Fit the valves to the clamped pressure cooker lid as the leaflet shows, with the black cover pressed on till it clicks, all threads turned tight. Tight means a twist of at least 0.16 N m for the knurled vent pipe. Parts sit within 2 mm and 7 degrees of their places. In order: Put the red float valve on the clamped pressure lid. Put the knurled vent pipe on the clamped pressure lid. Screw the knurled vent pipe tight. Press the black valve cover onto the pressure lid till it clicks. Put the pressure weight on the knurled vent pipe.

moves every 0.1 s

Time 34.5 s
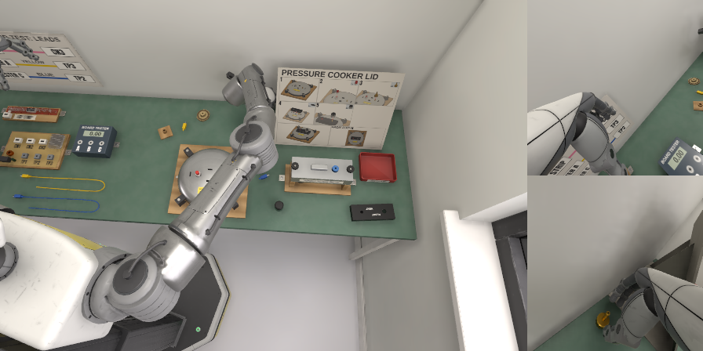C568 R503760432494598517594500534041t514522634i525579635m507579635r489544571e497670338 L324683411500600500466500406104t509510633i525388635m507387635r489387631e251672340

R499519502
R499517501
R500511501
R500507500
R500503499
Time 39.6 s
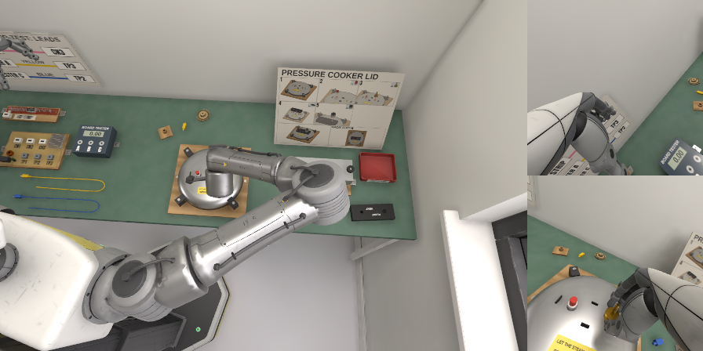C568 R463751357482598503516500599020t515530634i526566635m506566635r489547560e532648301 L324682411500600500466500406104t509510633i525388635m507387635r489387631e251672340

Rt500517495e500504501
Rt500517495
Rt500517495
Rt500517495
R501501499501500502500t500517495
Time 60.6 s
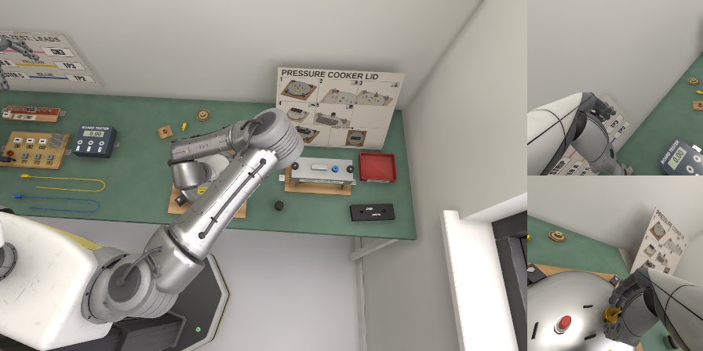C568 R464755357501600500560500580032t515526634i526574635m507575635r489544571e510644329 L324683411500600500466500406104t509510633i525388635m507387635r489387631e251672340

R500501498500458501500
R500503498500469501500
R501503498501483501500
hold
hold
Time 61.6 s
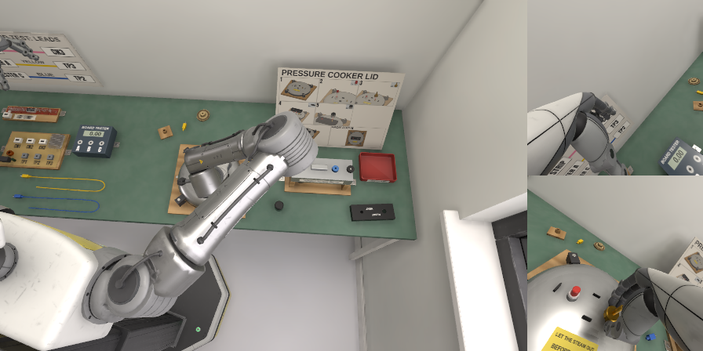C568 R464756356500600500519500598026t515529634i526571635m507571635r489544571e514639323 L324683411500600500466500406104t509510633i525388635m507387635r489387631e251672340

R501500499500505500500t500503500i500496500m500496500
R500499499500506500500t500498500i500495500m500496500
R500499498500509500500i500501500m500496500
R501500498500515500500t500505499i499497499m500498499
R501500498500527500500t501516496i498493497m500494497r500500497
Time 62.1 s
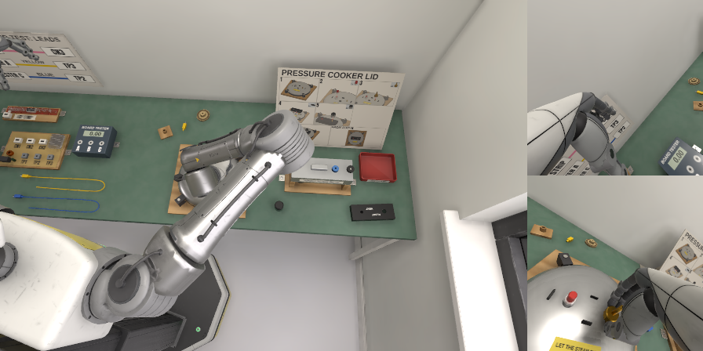C568 R464756357500600500535500594024t515528634i526568635m507568636r489544571e513641325 L324683411500600500466500406104t509510633i525388635m507387635r489387631e251672340

R500500499500538500500t502525493i498488496m499490495e486522516
R500500499500549500500t502524492i498487496m499490495r500500497
R500499500500555500500t502524492r500500497
R500499500500558500500t502524492m500490496r500500497e485529514
R500499499500559499500t502524492r500500497
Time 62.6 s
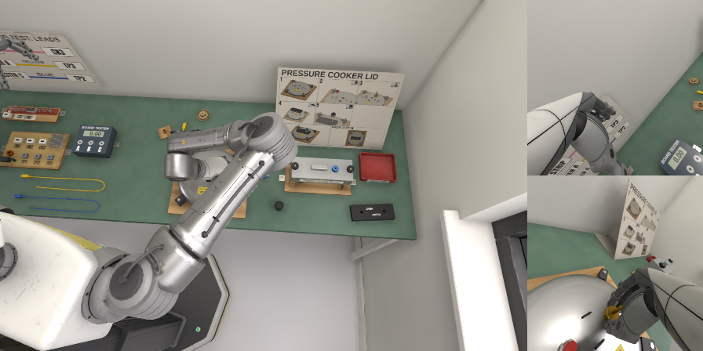C568 R464756356499600500594501534019t515531634i526567635m506566634r489544567e506654333 L324683411500600500466500406104t509510633i525388635m507387635r489387631e251672340

R500499499500559499500t502524492r500501497
R500500500500559500500t501523492i498487496r500501497
R501500500500558500500t501523492r500501497
R501499500500559500500t501523493r500501497
R501499500500559500500t501523493
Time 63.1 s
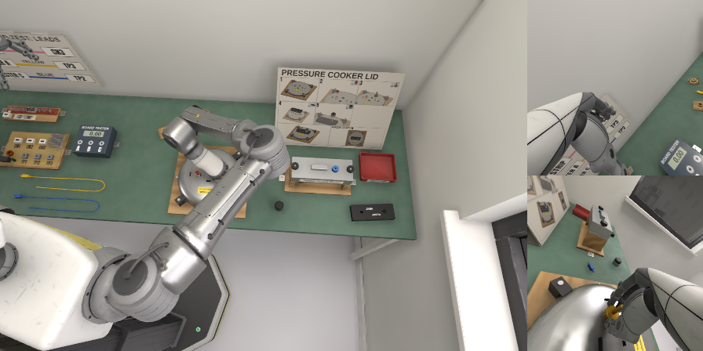C568 R464756356500600500575499434019t516532634i526567635m507567635r489545562e505668332 L324683411500600500466500406104t509510633i525388635m507387635r489387631e251672340

R501500500501559501500t501523492r500501498
R501500499501559501500t501523492r500501499
R502500499501559500500t501523492
R502500499500559500500t501523492e523513473
R502499499500559501500t501523492
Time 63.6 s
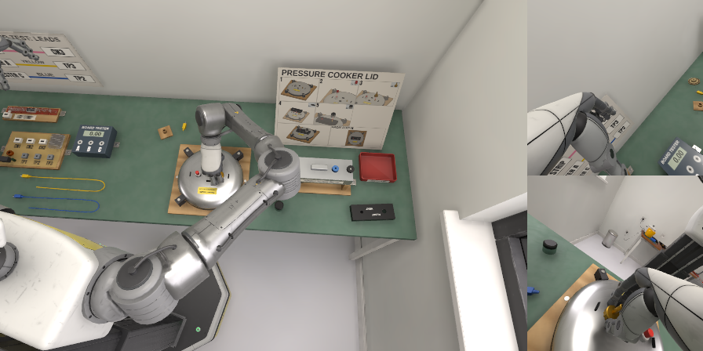C568 R463756356501600500479500402019t516532634i526567635m507567635r489546560e514678322 L324683411500600500466500406104t509510633i525388635m507387635r489387631e251672340

R502500499501559501500t501523492
R502500499501559501500t501523492
R502499498501557501500t501523492
R501499498501553501500t501523492
R501499499501544501500t501523492
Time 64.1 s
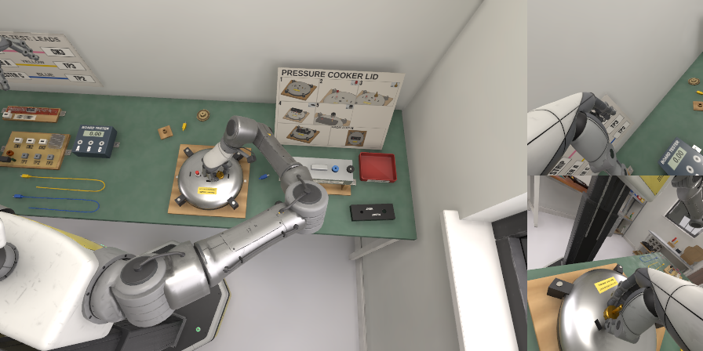C568 R464756357501600499406500467019t516532634i526567635m507567635r489546560e529681301 L324683411500600500466500406104t509510633i525388635m507387635r489387631e251672340

R501499499501533501500t501523492
R501499498501518501500t501523492
Rt500523492
R501499499501501500500t500523492
Rt500523492
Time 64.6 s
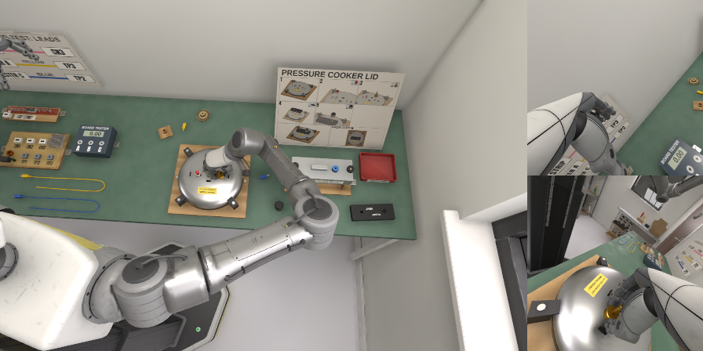C568 R464756357500600499400500497019t516532634i526567635m507567635r489546560e533681293 L324683411500600500466500406104t509510633i525388635m507387635r489387631e251672340

Rt500517494i498490496m500493497
R501498498t500506499i499496499m500497499
R501496498t500499500i500501500m500501500
R501495499
R501495499500498500500t500499500
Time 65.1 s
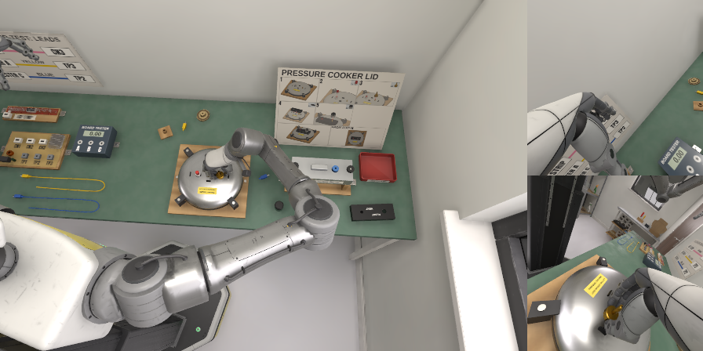C568 R464755356500600500400500497023t515530634i526569636m507569635r489546560e533680293 L324683411500600500466500406104t509510633i525388635m507387635r489387631e251672340

R500496499500488500500i500500499m500500499
R500498499500474500500t500497500i500502500m500502499
R500500499500459500500t499496500i499507500m500506500r500499503
R500500500500449500500i499506500r500498506
R499499500500444499500r500497507
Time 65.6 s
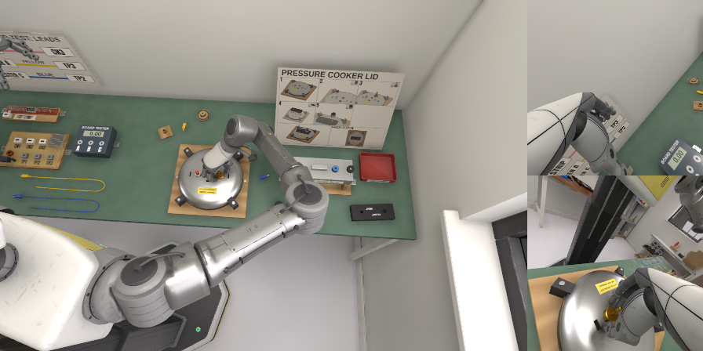C568 R464755356499600501416500446031t515527634i526575636m507574635r489545563e526681305 L324683411500600500466500406104t509510633i525388635m507387635r489387631e251672340

R499499499500443499500m500501500r500498507
R499499498500443499500r500499505
R500499498499442499500
R501499499500442498500r500500502
R501499500500443498500t500501500
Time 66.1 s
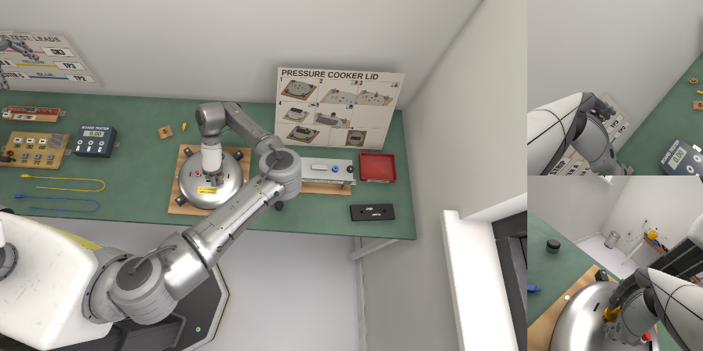C568 R464755356499600500504501400033t515526634i525575635m507575635r489543571e512676324 L324683411500600500466500406104t509510633i525388635m507387635r489387631e251672340

R500499500500443498500e476472528
R500499499500443499500e477466526
R501498498500443499500
R501498498500443499500
R501499499500443499500
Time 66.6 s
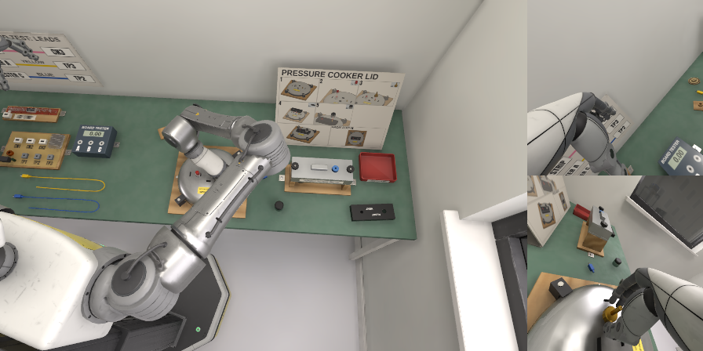C568 R464754356499600500588501452032t515527634i525575635m507575635r489543571e504662334 L323683411500600500466500406104t509510633i525388635m507387635r489387631e251672340

R500499499500443499500
R500499499500443500500
R501499498500443500500
R501499498501443500500
R500499498501444500500
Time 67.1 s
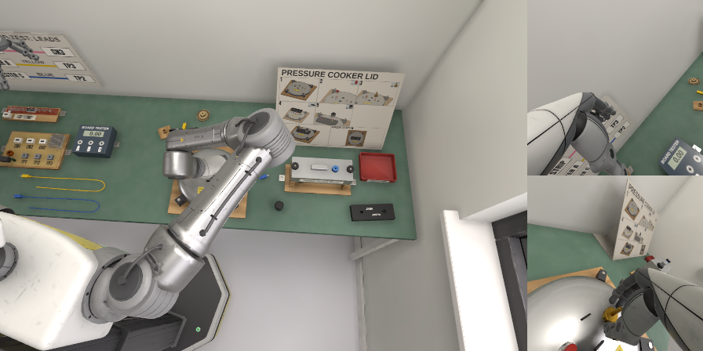C568 R464755357500600500586500551032t515527634i525575635m507575635r489543571e506649333 L324683411500600500466500406104t509510633i525388635m507387635r489387631e251672340

R500499498500446500500
R500499498500448500500
R500501498501458501500
R501504498501469501500
R501504499500483501500
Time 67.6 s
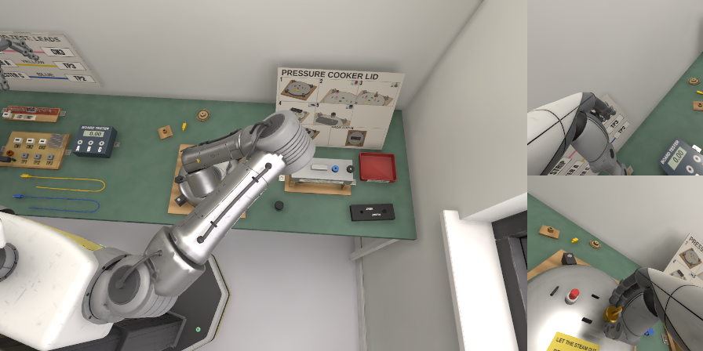C568 R464756356501600500521500598032t515527634i525575635m507575635r489543571e514639324 L324683411500600500466500406104t509510633i525388635m507387635r489387631e251672340

R501501499
hold
hold
Ri500499500m500499500
R501499499500503500500t501504500i500496500m500496500
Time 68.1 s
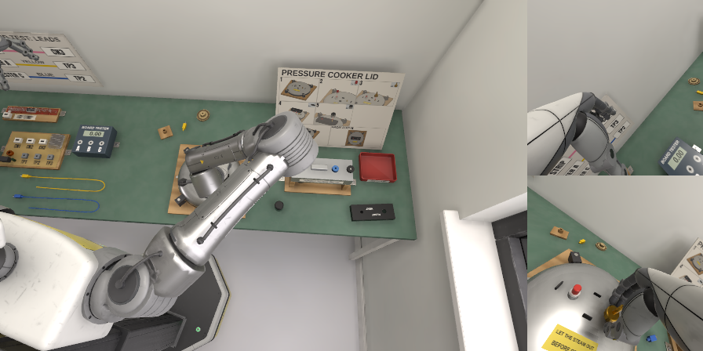C568 R464756356500600500517500599032t515527634i525575635m507575635r489543571e514638323 L324683411500600500466500406104t509510633i525388635m507387635r489387631e251672340

R500499499500504500500
R500500499500504500500i500496500m500496500
R500500499500505500500t500498500i500496500m500496500
R501500499501506500500i500496500m500496500
R500499499501510500500i500496500m500496500
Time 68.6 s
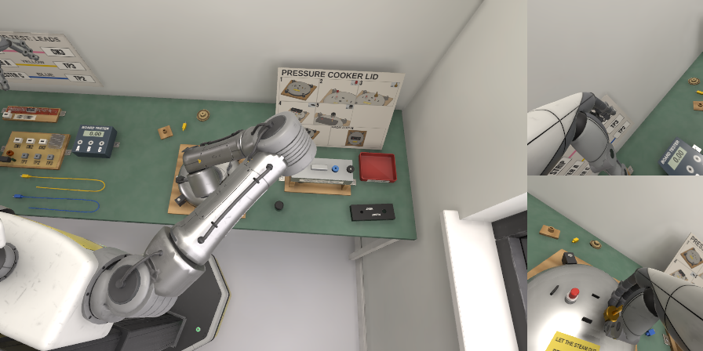C568 R464756357500600500527500596025t515528634i526569635m507569635r489543571e514640324 L324683411500600500466500406104t509510633i525388635m507387635r489387631e251672340

R500499499500515500500i500498500m501500500
R501500498500527500500t501509499i499496499m500496499r500500499
R501500498500538500500t502519495i499492497m499492496r500500497e486521516
R500500498500549500500t502526492i498489496m499488495
R500500499500555500500t502523492i498488496r500500497
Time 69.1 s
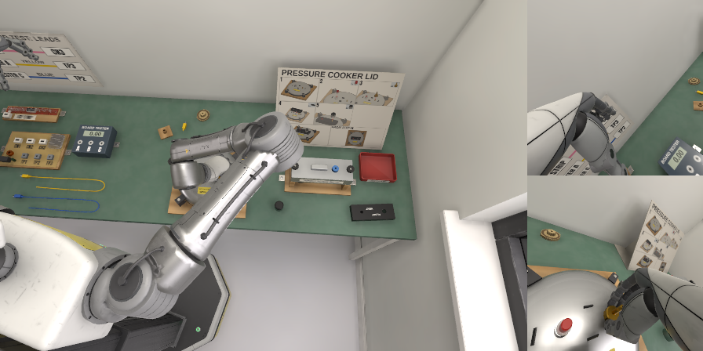C568 R464756356500600500579500561019t515531633i526567635m506567635r489543569e509649330 L324683411500600500466500406104t509510633i525388635m507387635r489387631e251672340

R500500499500558500500t502524493i498487496m500489496r500500497e484528515
R500499499500558500500t502523493r500500497
R500499499500559500500t502523493r500500497
R500500500499559500500t501523492r500501497
R500500500499559500500t501523492r500501497e497522500
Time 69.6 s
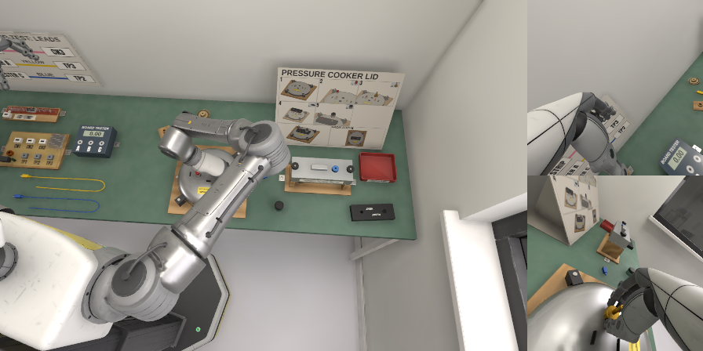C568 R464756356500600500592500461019t515532634i526567635m507567635r489544564e504663334 L324683411500600500466500406104t509510633i525388635m507387635r489387631e251672340

R501500499500558500500t501523492r500501497e502513497
R500500499501559500500t501523492
R501500500501559500500t501523492r500501498
R501500500500559501500t501523492
R501500499500558501500t501523492r500502499
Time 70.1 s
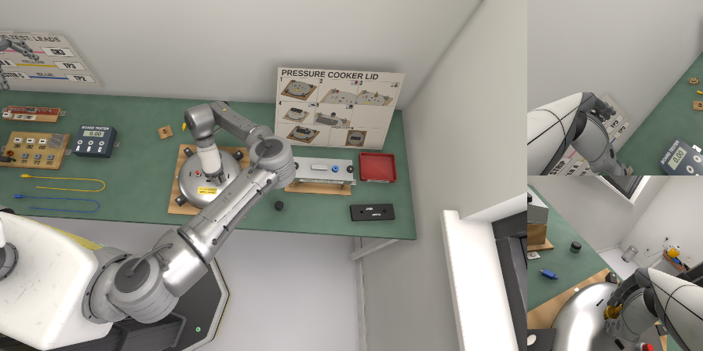C568 R463756356501600499511499401019t516532634i526567635m507567635r489545561e509672328 L324683411500600500466500406104t509510633i525388635m507387635r489387631e251672340

R501500499501558501500t501523492
R501500499501559501500t501523492
R501500499501559501500t501523492
R501500499501558500500t501523492
R501500499501556500500t501523492
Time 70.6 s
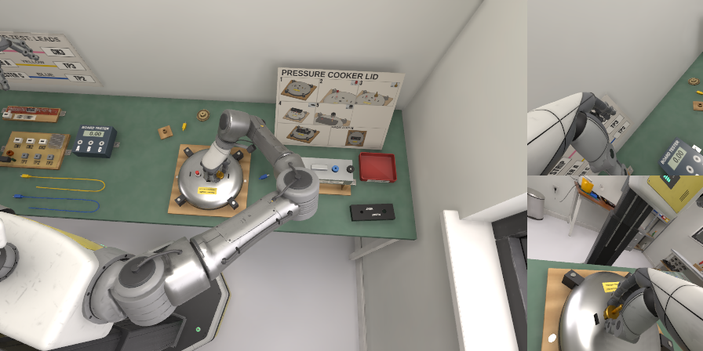C568 R464756357501600499419501442019t515532634i526567635m507567635r489546560e523679311 L324683411500600500466500406104t509510633i525388635m507387635r489387631e251672340

R501500498501553501500t501523492
R501499498502544501500t501523492
R501499498502532501500t501523492
R501499499501518501500t501523492
Rt501523492
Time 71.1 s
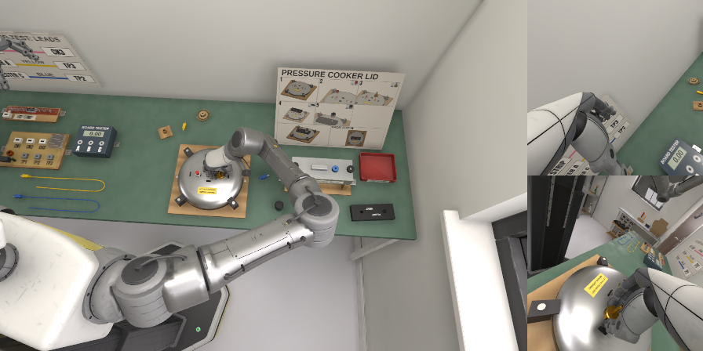C568 R464756357500600499400500497019t515532634i526567635m507567635r489546560e533678294 L324683411500600500466500406104t509510633i525388635m507387635r489387631e251672340

Rt501523492
Rt499516496i498490497m500492497
Rt499512497i498493498m500494498
R501498498t500504499i499498499m500498499
R501496498t500500499i500501500m499500500
R501495499
R500494499500498500500t500499500m500500499
